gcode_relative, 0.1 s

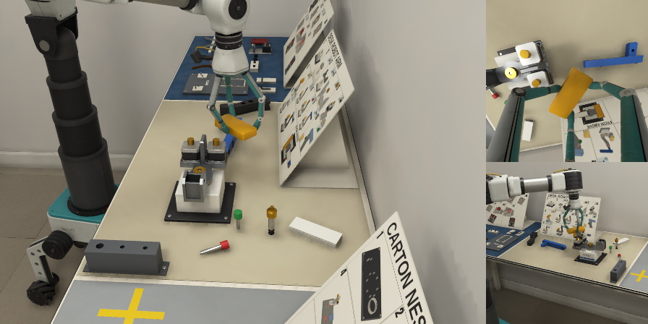R 603 -257 137, 2 1 -100, 58 82 2, 68, tips 0 -20 199, 38 33 199, -38 33 200. Base. Camera 848 -1228 686, -19 82 -55, 98 21 -1

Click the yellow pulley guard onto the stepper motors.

G91 G1 X-10.2 Y-13.6 Z8.7 A-0.1 B-0.3 C7.4 S52.9
